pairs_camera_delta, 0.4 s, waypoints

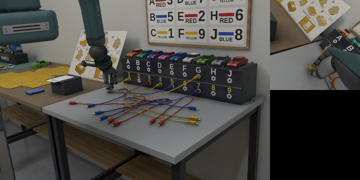R -119 -2 1421, 2 95 31, 43 -29 85, 0, tips 13 35 125, 16 57 126, 6 44 68. Base. Camera 407, -7 -96 -28

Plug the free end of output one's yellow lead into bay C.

position x=+2 y=+5 z=-2 rotation rx=+9.5 ry=+14.4 rz=+17.0 grip=-1 thumb thumb_x=+3 thumb_y=+10 thumb_z=-2 index index_x=+1 index_y=-8 index_z=-2 middle middle_x=+0 middle_y=+0 middle_z=-4 | base forward=+0 left=+0 turn_left=+0.0
